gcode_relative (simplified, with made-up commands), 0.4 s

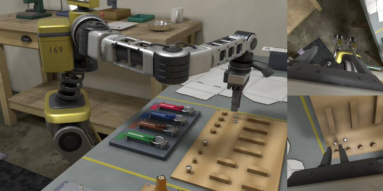R 472 -364 39, 0 0 -100, -67 -74 0, 23. L 180 214 302, 0 0 -100, 0 -100 0, 110. Base. Camera -52 -1162 457, 24 89 -39, 96 -26 0

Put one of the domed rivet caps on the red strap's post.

T1 G91 G1 X0.6 Y0.8 Z-3.9
